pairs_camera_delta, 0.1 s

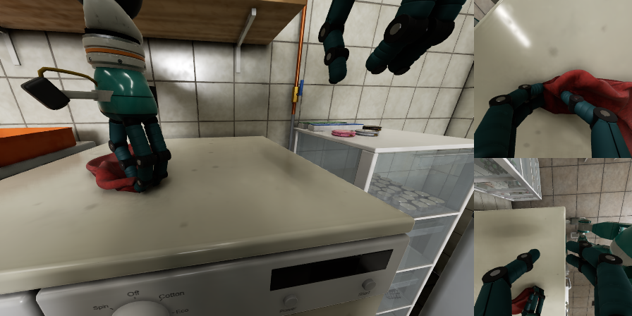R 124 -97 158, 0 95 31, 17 31 -94, 40, tips 0 -29 146, 12 28 146, -12 28 146. L -154 28 249, -5 94 34, -85 -21 47, 25, tips 0 21 145, 12 -21 146, -12 -20 147. Base. Head -10 18. Camera 121, 0 -95 -31

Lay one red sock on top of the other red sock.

R: position x=+0 y=+0 z=+0 grip=-1 thumb thumb_x=+0 thumb_y=+0 thumb_z=+0 index index_x=+0 index_y=+0 index_z=+0 middle middle_x=+0 middle_y=+0 middle_z=+0 | L: position x=-4 y=+0 z=+2 rotation rx=+0.0 ry=+0.0 rz=+0.1 grip=-7 thumb thumb_x=+0 thumb_y=-4 thumb_z=+0 index index_x=+0 index_y=+4 index_z=+0 middle middle_x=+0 middle_y=+5 middle_z=+0
